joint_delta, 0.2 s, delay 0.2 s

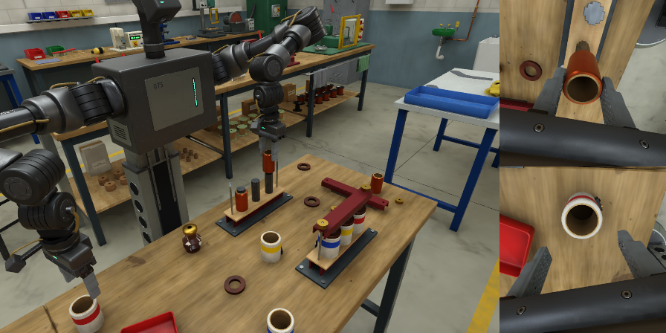R joints 115 78 -123 119 -80 1 30, 367 -502 129, 0 1 -100, -99 -17 0, 81. L joints 117 20 -114 129 -63 11 -79, 405 144 200, 0 0 -100, -100 9 0, 42. Torso joints 759. Base. Camera 980 -609 695, -57 65 -49, 76 65 -3

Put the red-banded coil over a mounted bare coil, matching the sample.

R468510492469528475510500 L501500501501500501501486 B500500500
